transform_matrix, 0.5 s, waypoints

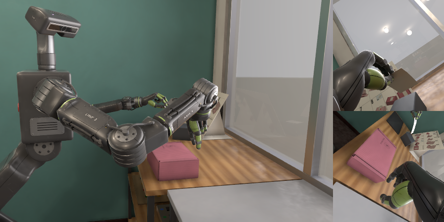R 501 -294 162, 14 -3 -99, 16 99 0, 20, tips 15 22 124, 15 71 125, 6 44 74, -10 40 66, -22 39 59. L 616 311 197, 77 -39 -51, -44 24 -86, 0, tips 15 -43 123, 24 -54 125, 7 -53 125, -10 -42 56, -22 -42 51. Base. Camera 51 -1145 444, 36 92 -17, 93 -36 2
right matrix: -0.976 0.164 0.140 0.501 0.162 0.986 -0.027 -0.294 -0.142 -0.004 -0.990 0.162; gripper: 0.020; thumb: 0.015 0.022 0.124; index: 0.015 0.071 0.125; middle: 0.006 0.044 0.074; ring: -0.010 0.040 0.066; little: -0.022 0.039 0.059
left matrix: -0.462 -0.443 0.769 0.616 -0.887 0.244 -0.392 0.311 -0.014 -0.863 -0.505 0.197; gripper: 0.000; thumb: 0.015 -0.043 0.123; index: 0.024 -0.054 0.125; middle: 0.007 -0.053 0.125; ring: -0.010 -0.042 0.056; little: -0.022 -0.042 0.051
base: 0.000 0.000 0.000

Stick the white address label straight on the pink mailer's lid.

right matrix: -0.976 0.164 0.141 0.501 0.162 0.986 -0.027 -0.295 -0.143 -0.003 -0.990 0.162; little: -0.021 0.040 0.059
left matrix: -0.275 -0.478 0.834 0.521 -0.961 0.146 -0.234 0.151 -0.010 -0.866 -0.500 0.202; thumb: 0.018 -0.060 0.116; index: 0.022 -0.044 0.121; middle: 0.005 -0.044 0.120; ring: -0.011 -0.041 0.057
